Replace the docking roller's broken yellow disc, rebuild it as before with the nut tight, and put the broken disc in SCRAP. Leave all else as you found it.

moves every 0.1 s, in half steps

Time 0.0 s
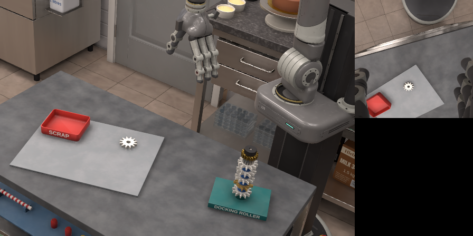C535 R528720650500600500562500422152t500408676i530590678m500590678r470590678e621640681

hold
Ri500503499r500503499
Ri500513494r500513494
Ri500520490r500520490
Ri500527483r500527483
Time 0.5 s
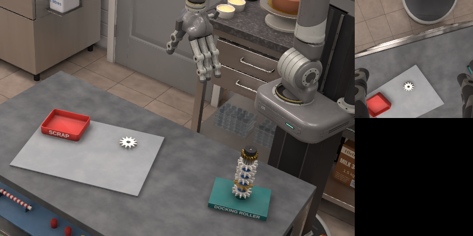C535 R528720650500600500562500422152t500408676i530606671m500590678r470606671e621640681

Ri500521485r500521485
Ri500514489r500514489
Ri500507494r500507494
hold
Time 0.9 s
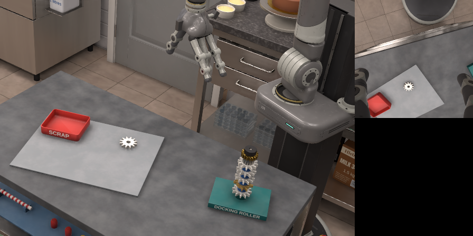C535 R528720650500600500562500422152t500407676i530624657m500590678r470624657e621640681

hold
R506502495499498501500
R513504488
R531506475496494504500
R549512459491488508500
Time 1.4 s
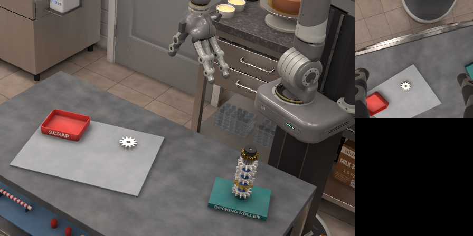C535 R532721647499600498564499423152t500407676i530625657m500590678r470625657e625639682

R564514445488486508500
R571516439487484509500
R574518436487484509500
R577518436485484511500
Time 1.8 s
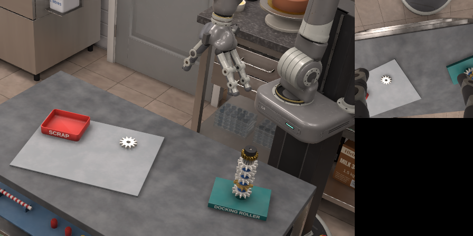C535 R546725633492599489573498431152t500407676i530625657m500590678r470625657e637640689

R567520440487484509500
R539514465493490504500
hold
R497500500
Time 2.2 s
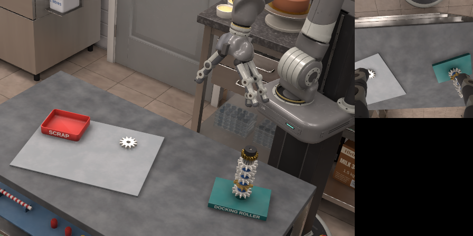C535 R556728625489598483578498437152t500407676i530625657m500590678r470625657e643642693

hold
hold
R500500500
hold
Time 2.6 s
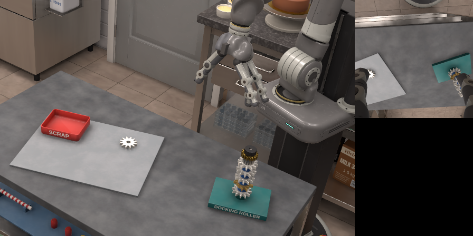C535 R556728625489598482578497437152t500407676i530625657m500590678r470625657e642642693

R500502500e503490495
Re502482493
Re499476496
Re495472497
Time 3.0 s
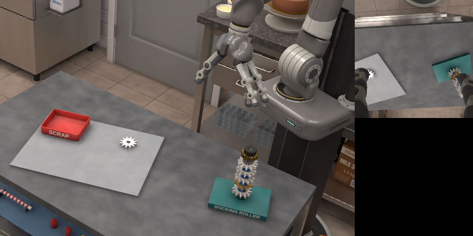C535 R556728625489598482578497437152t500407676i530625657m500590678r470625657e642638692

Re495466497
Re493462495
Re492460494
Re490458495
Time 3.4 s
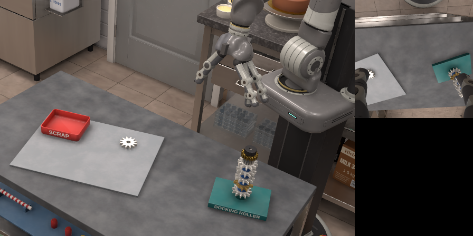C535 R556728625489598483578497437152t500407676i530625657m500590678r470625657e640630691

Re489458494
Re488458492
Re488458492
Re488458492
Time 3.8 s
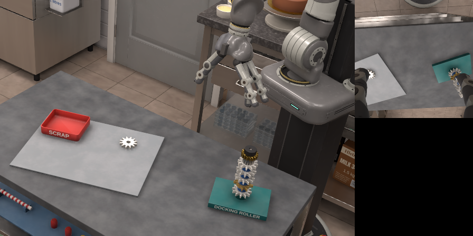C535 R555728625489598483578497437152t500407676i530625657m500590678r470625657e637621689

Re486458491
Re485458489
Re486464491
Re489472494
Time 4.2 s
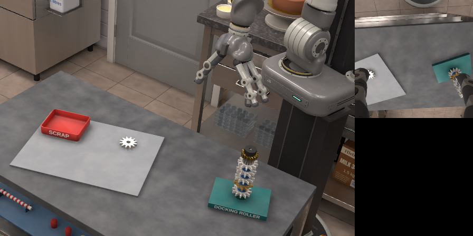C535 R556728625489598483577497437152t500407676i530625657m500590678r470625657e634612686

R501498501e493478495
R500496500e496484498
Re497490500
hold
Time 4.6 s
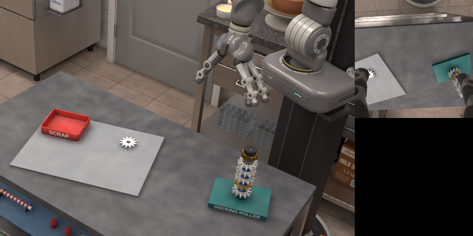C535 R556728625489598483578497437152t500407676i530625657m500590678r470625657e632609686

hold
R507500493499498501500
R515504481499496501500
R530508465497492503500
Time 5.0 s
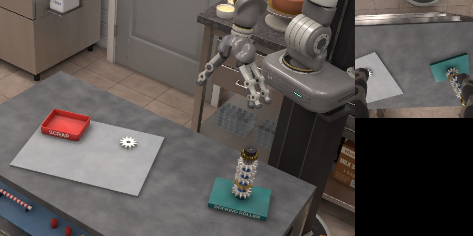C535 R558728622489598481579497439152t500407676i530625657m500590678r470625657e632609686

R542510448496490504500
R553512436494486505500
R559514431493484507500
R559516428493484507500
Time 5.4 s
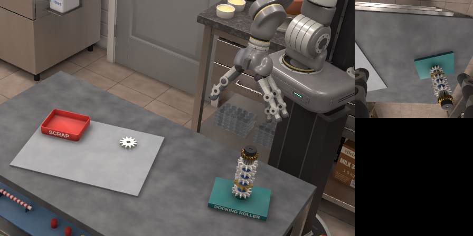C535 R570731608487596476585499447152t500407676i530625657m500590678r470625657e633609685

R561516427491484505500
R558520427491484505500
R549526432490486507500
R531536442487490506500
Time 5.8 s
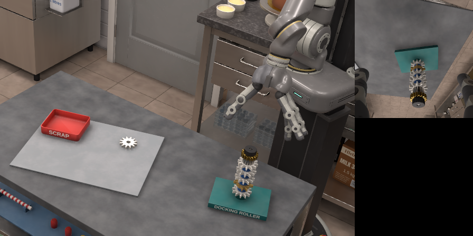C535 R581737592485594469590501457152t500407676i530625657m500590678r470625657e629608681

R515544454483494508500
R503538470484498506500
R498524486488500505500
R499512493
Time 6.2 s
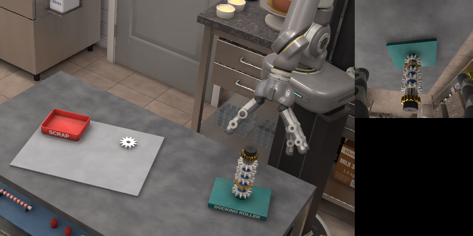C535 R582744587481590461591501458152t500407676i530625657m500590678r470625657e624609675

R500504497
hold
hold
R499482501502510493500t500504500m500496500
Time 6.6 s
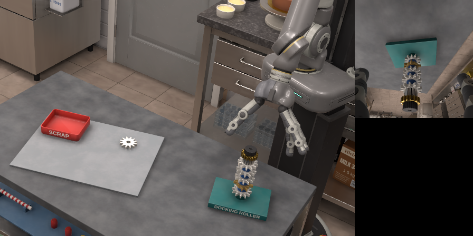C535 R582744586481590461590500457152t500408676i530625657m500590678r470625657e623609674

R499462499502522485500t500512500m500488500
R496440493504542478500m500489500
R494430487507560469500t500510499m500490499
R488440478510572467500t500508499m500490499
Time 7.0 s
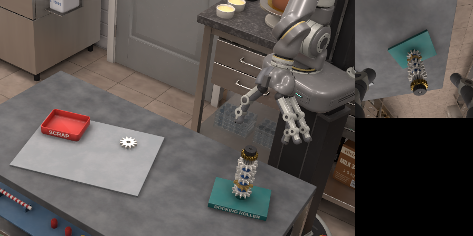C535 R581730585486594470568486428131t500421676i530625657m500575678r470625657e627608678

R484456474512578468500t500507500m500489500
R482472471511580471500t500507500m500488500
R483488467513580475500t500507500m500488500
R482498465514580477500t500507500m500488500
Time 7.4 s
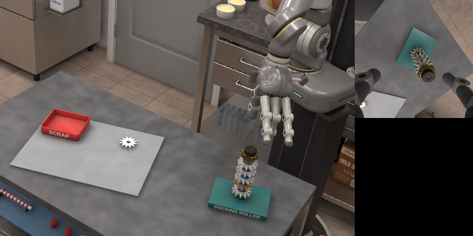C535 R578726578493599485510486401108t500429676i530625657m500561678r470625657e618609670

R481500464514584479500t500508500m500488500
R481500464514590485500t500508499m500488500
R483500467511592488500t500509500m500488500
R485500468508596490500t500509500m500488500
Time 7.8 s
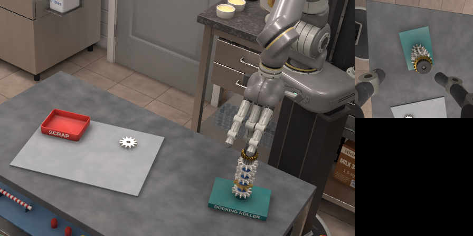C535 R574726571499600497443498418085t500438676i530625657m500546678r470625657e607613657

R485500471506600495500t500510500m500488500
R490500480503600497500t500510500m500489500
R494500487500600500500t500510500m500495500
R497500494499600501500t500511500m500496500
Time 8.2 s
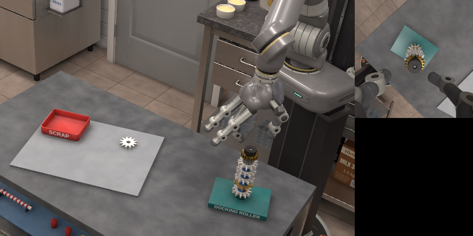C535 R572726567500600500402500482063t500449676i530625657m500535678r470625657e605616650

R499502499499600501500t500512500
R500506500500598500500t500512500
R500508500500596500500t500502499m500496499
R500508500500596500500t500510498i500496504m500482495r500496504
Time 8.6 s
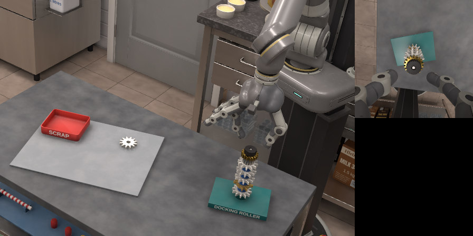C535 R572727567500600500416500554049t500459676i530625657m500531677r470625657e607616649

R500508500500598500500t500502500i500500501m500499500r500500501
R500506500500598500500t500512498i500496503m500488497r500496503
R500506500500598500500t500502501i500501499m500510503r500501499
R500504500500592500500i500503497m500508502r500503497
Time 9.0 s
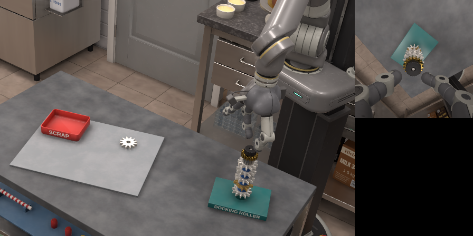C535 R572729567500600500476500597037t500466675i530620661m500527677r470620661e610616647

R500502500500556500500i500505496m500510502r500505496
R500500500500518500500i500505496r500505496
R499500501500502500500i500503497r500503497
Rr500501499
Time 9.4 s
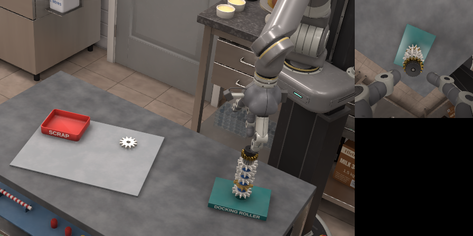C535 R571729567500600500492500600045t500465676i530623658m500533678r470623658e610616647

Rt500501500i500501499m500499500
R501506501t500506499i500501499m500492498r500501499
R500514500t500502500i500503498m500498500r500502498
R501522499t500507498i500501499m500490498r500500499
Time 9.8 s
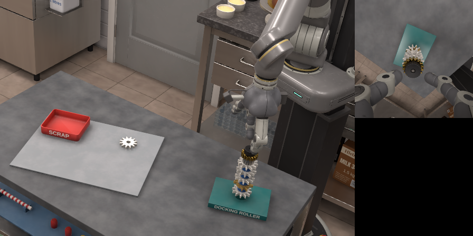C535 R571731567500600500492500600038t500468676i530623659m500529677r470622660e610617646

R501526499t500499500i500502498m500502501r500503497
R500524500r500505496
R500518500r500503497
R500510500i500501499r500503497
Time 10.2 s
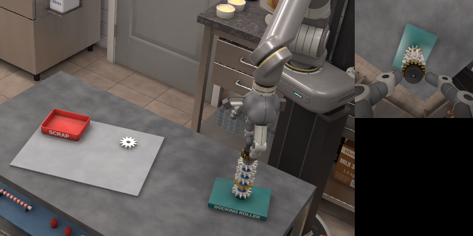C535 R572736566500600500492500600040t500467676i530624657m500530678r470623658e609618644

hold
hold
hold
Rt500504500m500495500
hold
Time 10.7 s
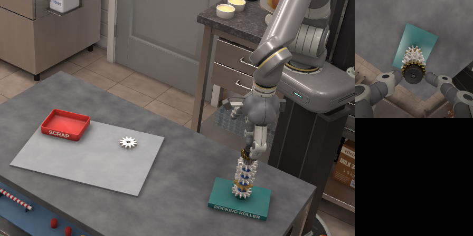C535 R572736566500600500492500600037t500468676i530625657m500528678r470624657e609618644

Rt500504500m500495500
Rt500504500m500495500
Rt500504500m500495500
Rt500500501m500498499
Rt500506498i500497503m500489496r500497503
Rt500512496i500493506m500480492r500493506
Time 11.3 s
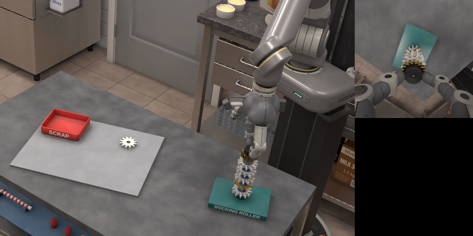C535 R572736566500600500492500600029t500472676i530624658m500524678r470623658e609618644

Rt500517494i500493506m500474490
Ri500492506r500492506
R499500499500478500500t500517494i500492506m500474490r500492506
R499500499500438500500i500492506r500492506e485500508
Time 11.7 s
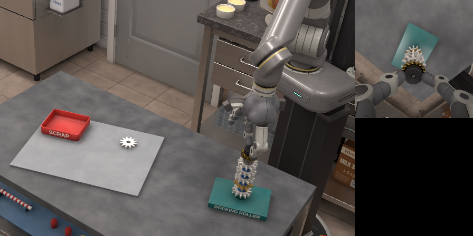C535 R572736566500600500479500598027t500473675i530614666m500523678r470613666e609618644

R500498500500410500500i500492505r500492505
R500498500499400501500t500516495i500492505r500492505
R500500500499400501500i500492505r500492505
R500498500500402500500i500492505r500492504
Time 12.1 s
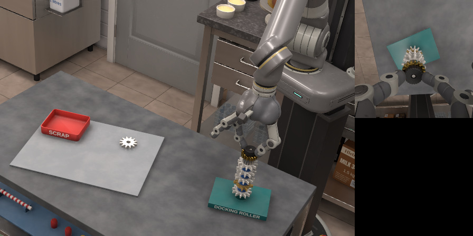C535 R571736567500600499418500557027t500474675i530604672m500524678r470603673e606618646

R501500499500402500500
R501500499500400500500
R501498499500400500500i500499500r500496502
R501500499500402500500
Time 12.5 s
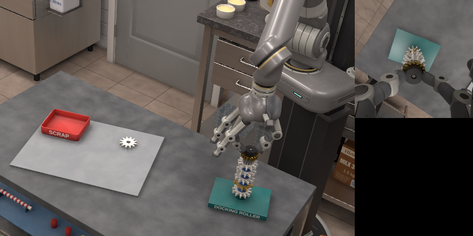C535 R571736566500600500401500484027t500474675i530599675m500524678r470597675e603618647

R503500500500402500500
R503500500500400500500i500497501r500498501
R503500500500400500500
R503500500500400500500
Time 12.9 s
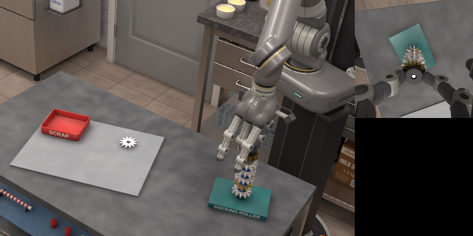C535 R571736566500600499440499420027t500474675i530597675m500524678r470595676e600618648

R503500500500398500500i500497501m500473489
R503500500500396500500e478502509
R503500500501396501500
R504500502501396501500
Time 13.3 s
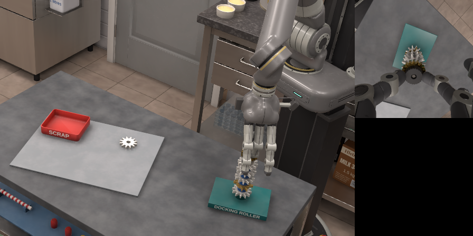C535 R571736566500600500515500401027t500474675i530594676m500524678r470595676e595619650

R504500502500396500500
R503500503500396500500
R503500503501396499500
R503500503501396499500
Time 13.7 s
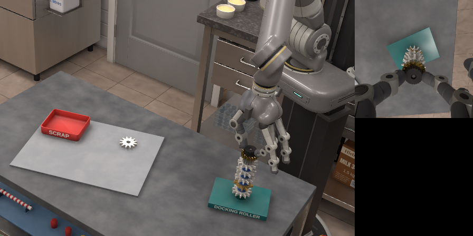C535 R571736566500600500582500442027t500474675i530594676m500524678r470595676e591620651

R503500503500396500500
R503500503500396500500
R501500504500396500500e471510510
R500500503500398500500
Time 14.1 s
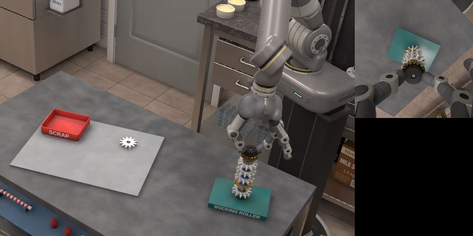C535 R572735566500600499598500518027t500474676i530594676m500523678r470595676e586621653

R500500503500402500500t500513495m500479492
R500500503501436501500t500505499m500492498
R500500503500478500500t500499500m500501500
Rt500498500m500502500
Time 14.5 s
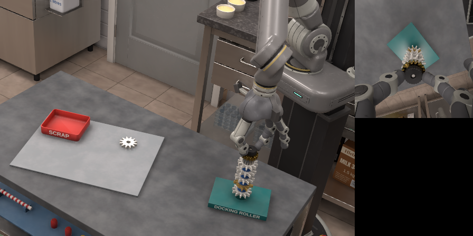C535 R572735566500600499584500554030t500472676i530594676m500525678r470595676e583623655

Rt500497500m500503500
Rt500497500m500504500
Rt500497500
Ri500502499r500502499
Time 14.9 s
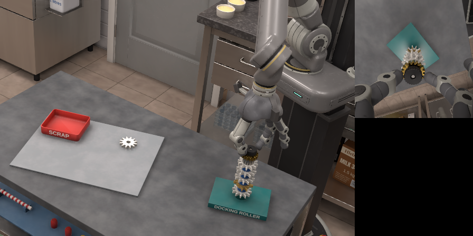C535 R572735566500600499584500554037t500468676i530594676m500529678r470595676e583623655

Rt500499500i500515492r500515492
Ri500520489m500501500r500522487
R500500500500504500500i500520488r500522486
R500500500500540500500i500516489r500514490
